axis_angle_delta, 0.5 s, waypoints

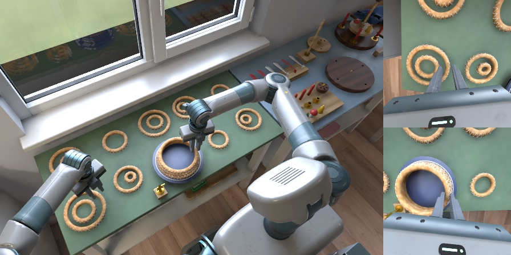R 498 -75 83, 0 0 -100, -18 -98 0, 17. L 542 354 55, 0 0 -100, 34 -94 0, 30. Base. Camera 31 286 1131, 45 -32 -83, -53 -85 4

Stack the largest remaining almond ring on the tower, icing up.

right position: 0.0 0.0 -0.5; rotation: -1.00 0.06 0.00 0.6; gripper: 1.4
left position: 0.1 0.0 -2.2; rotation: -0.88 0.46 -0.10 0.1; gripper: 2.7
base: 0.0 0.0 0.0
